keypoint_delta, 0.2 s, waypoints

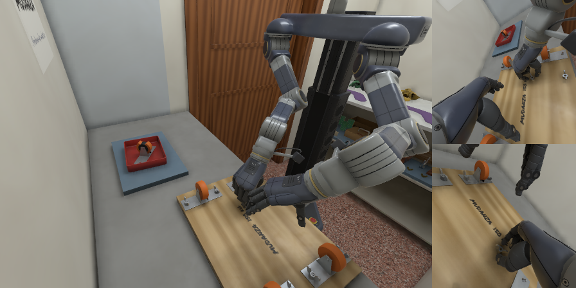R 118 500 453, 0 100 0, -66 0 -75, 12, tips 15 28 124, 15 67 125, 7 43 74, -10 40 66, -21 39 60. L 156 399 325, 0 100 0, 90 0 -43, 96, tips 15 12 123, 21 -106 124, 4 -107 125, -13 -107 122, -28 -104 102. Base. Camera 539, 1 54 84, 100 -3 0

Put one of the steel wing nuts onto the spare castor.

R499504500497499496504499504t500503500i500497500m500500500r500500500l501500500 L500500500500500500500500500t500499500m500500500 B500500500
